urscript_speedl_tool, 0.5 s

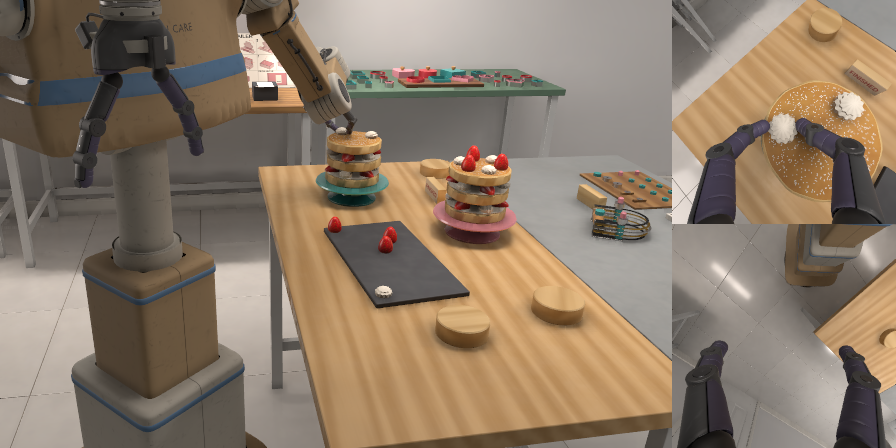R -204 222 678, 0 100 0, 61 0 79, 126, tips 0 -74 146, 0 74 147. L 32 477 1773, 32 83 47, 83 0 -56, 29, tips 0 22 146, 0 -24 147. Base. Camera 1522, 1 40 92, 100 -3 0

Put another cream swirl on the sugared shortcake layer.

speedl(in_tool([0.000, 0.000, 0.000, 0.00, 0.00, 0.00]), a=5) # right
rq_move(0) # right
set_thumb([0.000, 0.000, 0.000]) # right
set_index([0.000, 0.000, 0.000]) # right
speedl(in_tool([0.000, 0.000, 0.000, 0.00, 0.00, 0.00]), a=5) # left
rq_move(149) # left
set_thumb([0.000, 0.029, 0.001]) # left
set_index([0.000, -0.024, 0.001]) # left
set_base([0.000, 0.000, 0.000])
